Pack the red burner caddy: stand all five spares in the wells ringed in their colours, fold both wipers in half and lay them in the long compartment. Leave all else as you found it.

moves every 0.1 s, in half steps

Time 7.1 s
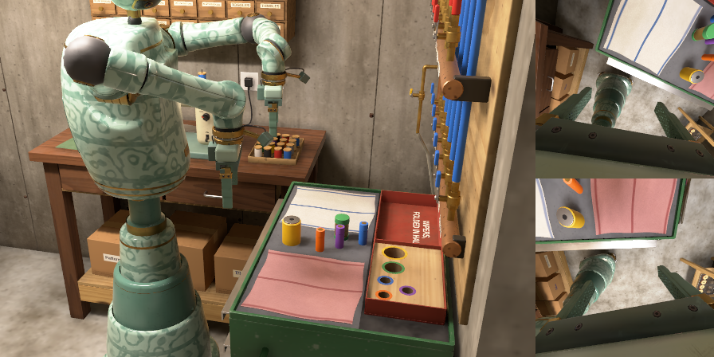C524 R477641544500600501495501400110e414558520 L504633633500600500496500400110e490576704

hold
R499500503
R501500506503504498500
R505500513509510495500e494506497 L498500501
R510500522516518491500e492506498
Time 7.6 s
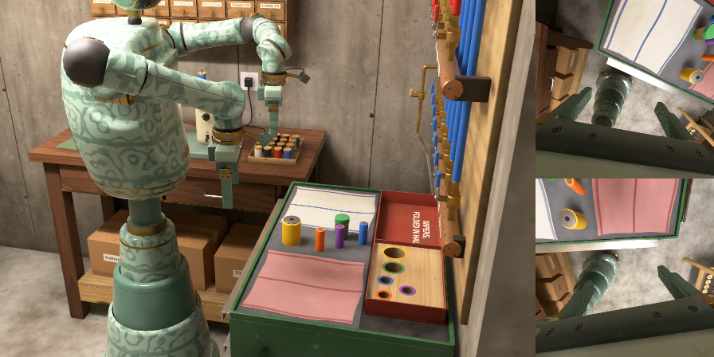C524 R478641546501600504492504400110e414559520 L504633633500600500496500400110e490576704

R514500533522524490500e488512495
R519500542530530488500e484520493
R525494550536538487500e484524491
R534488557544546485500e481528490
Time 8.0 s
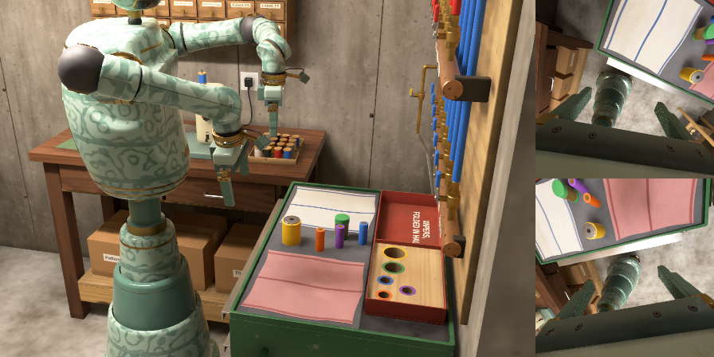C524 R482640554512597522471525407110e411562518 L504633634500600500496500400110e490576704

R542480564552552487500e483534489
R551470568559558488500e483538489
R559456570569564492500e484544488
R566442566579570495500
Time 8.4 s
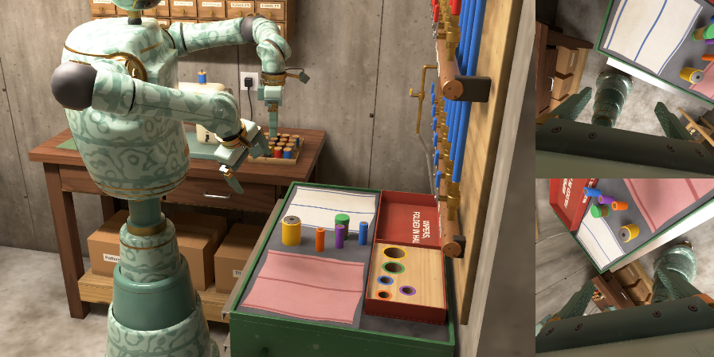C524 R492634568534579551442560445110e408570516 L504633634500600500496500400110e490576704

R573430558587572500500
R578422546594574505500
R580416533603574512500
R581416519611572519500
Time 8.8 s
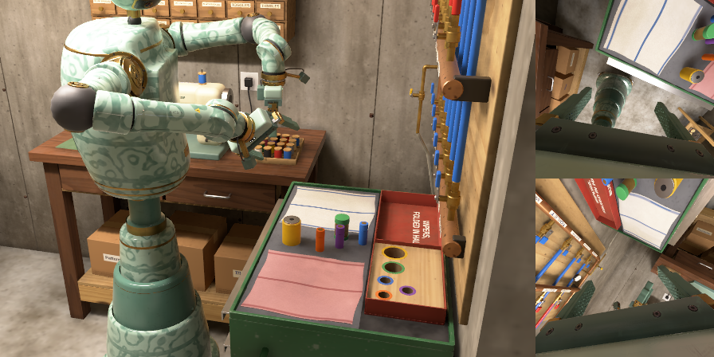C524 R507619578563541566429566526110e407580514 L504633633500600500496500400110e490576704

R580422504617568526500
R578434493622564531500
R576452485623560537500e539558501
R569474485623556544500e552546508
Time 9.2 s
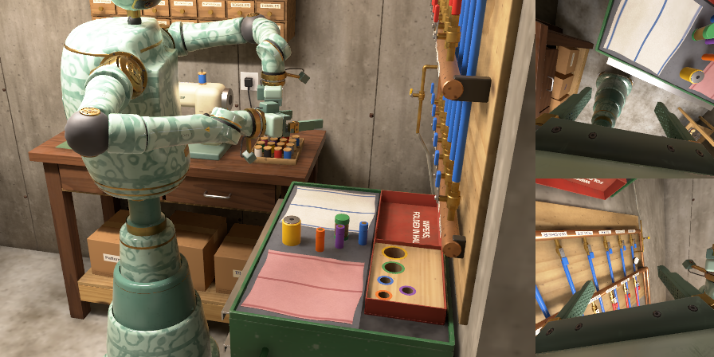C524 R523606577586509551449497586110e413592514 L504633633500600500496500400110e490576704

R564494487625556548500e560538510
R552522494618552551500e565532514
R540540503607548553500e566522516
R524560507600546557500e562510516
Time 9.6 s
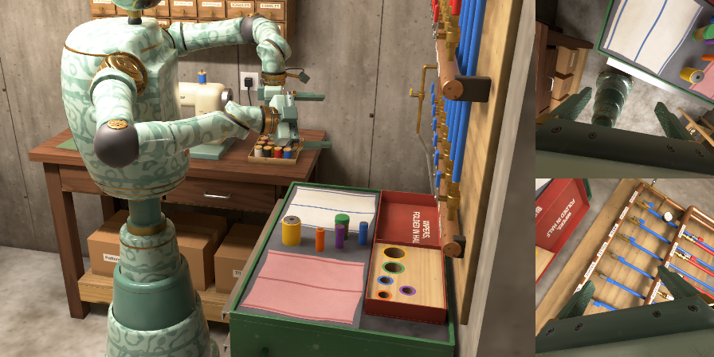C524 R535609576596513524497419559110e426599517 L504633634500600500496500400110e490576704

R510576501595548560500e551500513
R496586493590550560500e541492512
R484588488587552557500e530488509
R474586487581556556500e521488504
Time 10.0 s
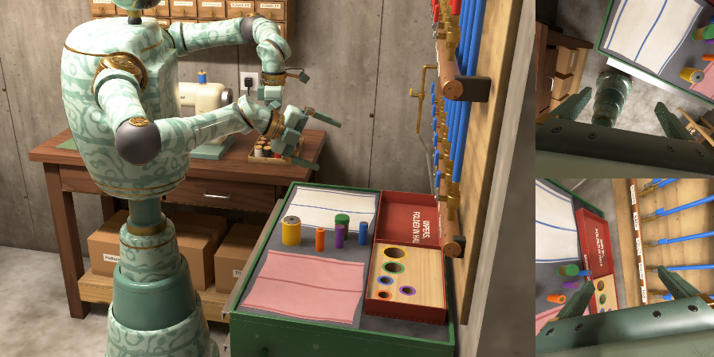C524 R535626575589545509546412491110e434598520 L504633634500600500496500400110e490576704

R465580487573558553500e519486505
R459574488563560552500e519484505
R454566491557562549500e520486507
R451556495549562546500e519482505
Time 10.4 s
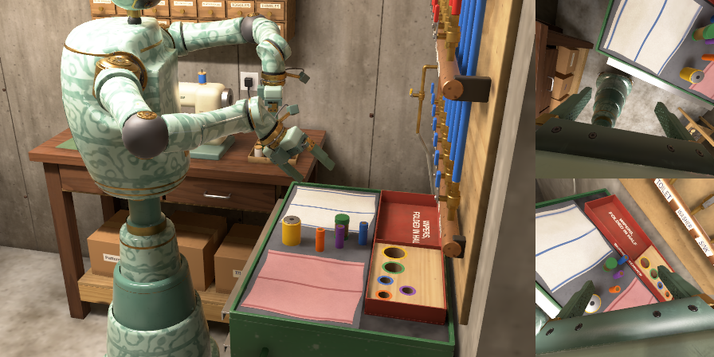C524 R527642573568573502556451433110e438595521 L504633634500600500496500400110e490576704

R450548496540558544500e516482505
R450538496533556539500e515486506
R451532498527554536500e511486503
R453524498522548531500e508486502
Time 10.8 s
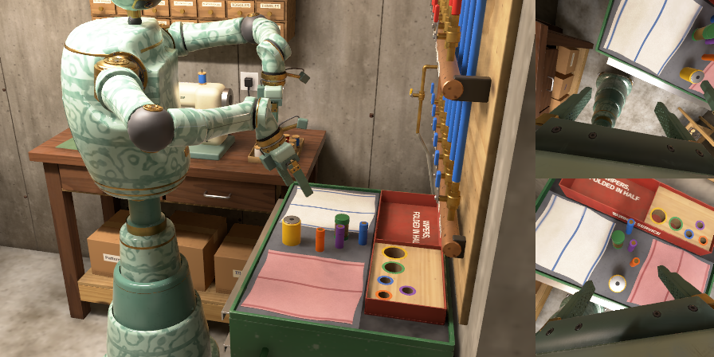C524 R516651571544590499531484406110e441592522 L504633633500600500496500400110e490576704

R459518500518542529500e509490504
R465514499514538524500e509490504
R470510499509532520500e509488504
R475506500507524517500
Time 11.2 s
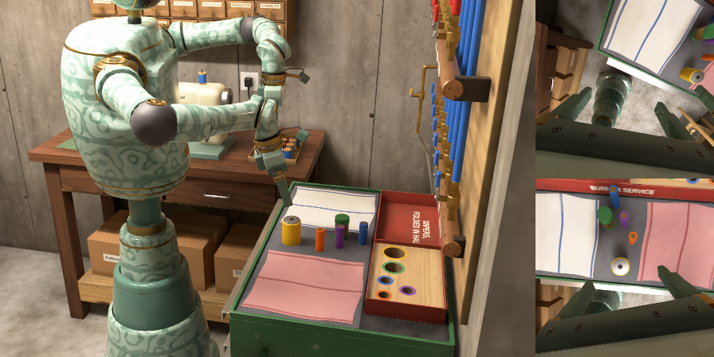C524 R509654571526596499504498400110e442589522 L504633634500600500496500400110e490576704

R482504501504518511500
R487502501502512508500
R493500499502506503500
R497500499501502502500
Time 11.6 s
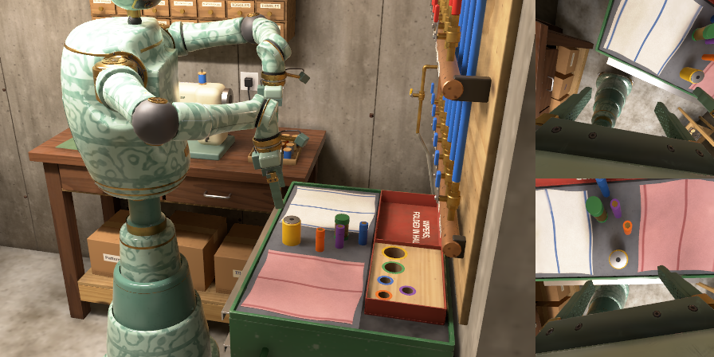C524 R506655571520598499495500400110e443589522 L504633634500600500496500400110e490576704

hold
hold
hold
B501499499
B503496498
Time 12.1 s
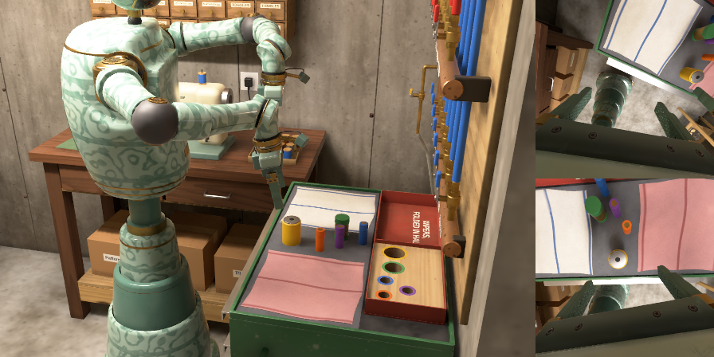C524 R506655570520598499494500400110e443589522 L504633633500600500496500400110e490576704

R500498500 B507491495
B512486491
B516481488
L503500496 B519476486
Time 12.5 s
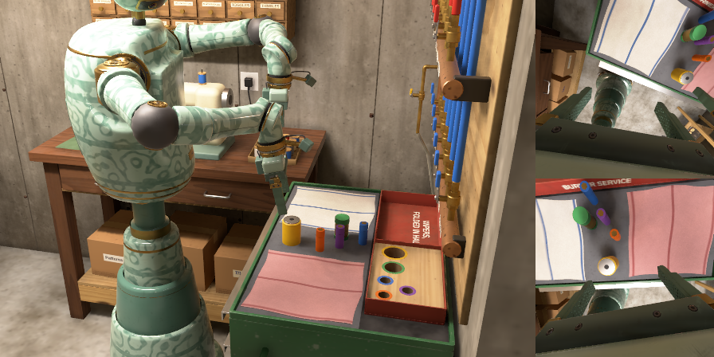C524 R509655561520598498492500400110e444589516 L509633624500600500493500400110e496576696

B522473484
B524470482
B525468481
B526466480
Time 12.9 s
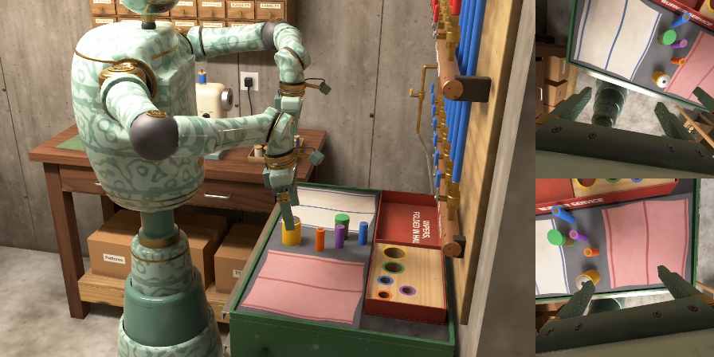C524 R513655542520598497486500401110e446589501 L516633604500600500488500401110e507576679

B527465480
B527466480
B526468481
B525470481
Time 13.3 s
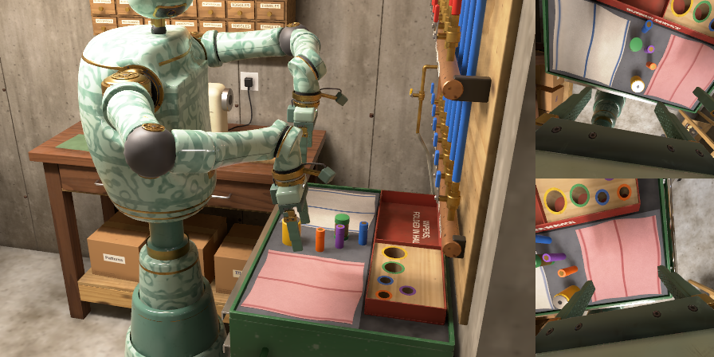C524 R517655520519598496481500402110e447589484 L524633583500600500482500402110e518576658

B523472483
B519475485
B516480488
B512485491
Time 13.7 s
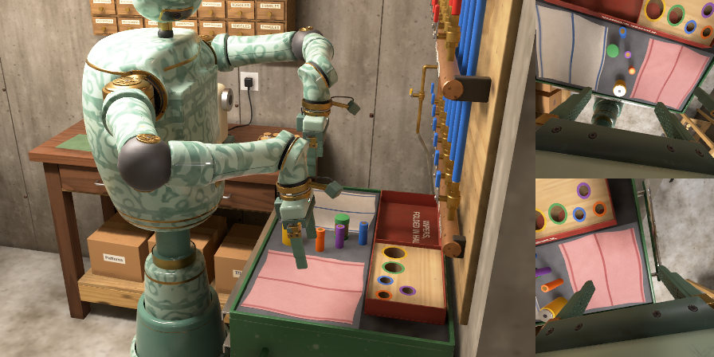C524 R518655505519598496477500403110e447589471 L528633567500600500478500402110e526576641

B508490494
B504495497
hold
hold
